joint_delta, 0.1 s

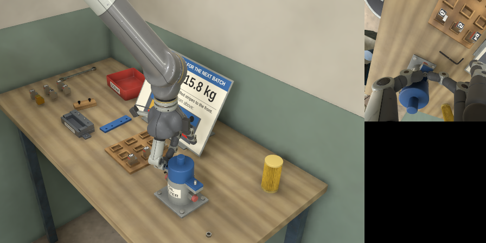R joints 11 57 -32 92 27 50 -97, 552 -327 101, 0 0 -100, 92 38 0, 7, tips 0 -16 158, 30 110 168, 0 14 160, -30 112 167. Torso joints 928. Base. Camera -11 -1001 818, 56 61 -56, 74 -68 0

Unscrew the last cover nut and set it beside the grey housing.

R462524440498561534698507t500497500i500501499m500503500r500501499 B500500500
